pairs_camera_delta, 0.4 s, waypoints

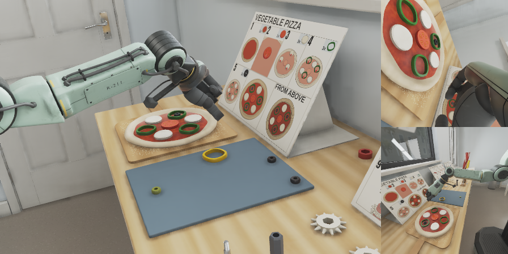R 70 -35 1000, 67 64 37, -15 -38 91, 19, tips 22 29 129, 23 83 130, 8 52 89, -13 48 80. Base. Camera 1299, -12 -91 -39

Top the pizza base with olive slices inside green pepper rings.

position x=+95 y=+58 z=-122 rotation rx=+0.5 ry=+8.1 rz=+3.3 grip=+1 thumb thumb_x=+0 thumb_y=+0 thumb_z=-1 index index_x=+0 index_y=+0 index_z=+0 middle middle_x=+0 middle_y=+0 middle_z=+0 ring ring_x=+0 ring_y=+0 ring_z=+0 | base forward=+0 left=+0 turn_left=+0.0
